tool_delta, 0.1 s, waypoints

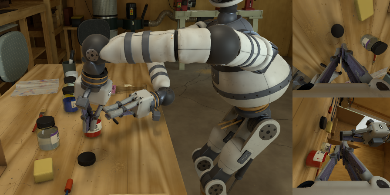R -107 364 710, -76 -3 -64, 20 -96 -19, 4. L -155 359 634, -19 96 20, -96 -22 15, 2. Camera 1209, 0 40 92, 100 0 0

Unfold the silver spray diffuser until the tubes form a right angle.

R500499500501500500496 L498517500499501521498
